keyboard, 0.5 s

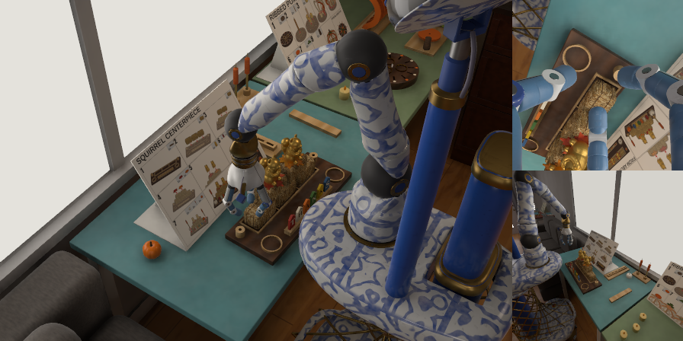R -24 1106 1012, 5 100 -4, -81 7 58, 40, tips 0 -29 147, 24 14 147, -24 14 147. Base. Camera 1320, 0 70 72, 100 1 0

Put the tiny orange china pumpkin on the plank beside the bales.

> a107 f1 s34 i1 q4 j1 z21 thumb 0 -3 0 index 3 2 0 middle -3 2 0
